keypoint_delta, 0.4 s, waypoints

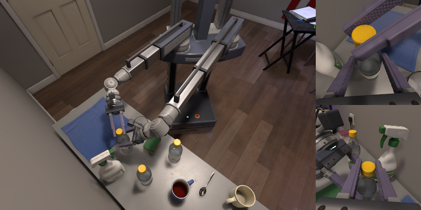R -186 655 312, 23 33 -92, -97 0 -25, 31. L -187 732 320, -76 65 9, 11 0 99, 60. Camera 868, -2 81 58, 100 2 0

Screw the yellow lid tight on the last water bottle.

R536501505422500477429500509 L500500499498500491501501510
